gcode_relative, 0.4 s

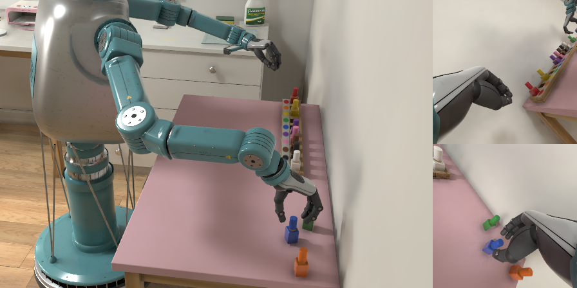R 389 -732 834, 0 0 -100, 98 -19 0, 38, tips 15 20 124, 21 73 125, 4 74 125. L 709 47 863, 31 -64 -71, -31 64 -71, 0, tips 14 -43 124, 21 -53 125, 4 -49 125. Base. Camera -112 -1529 1560, 31 81 -51, 94 -34 3

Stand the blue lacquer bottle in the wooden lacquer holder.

T1 G91 G1 X-0.3 Y-0.3 Z-13.6 A0.0 B0.0 C0.0 S38.1
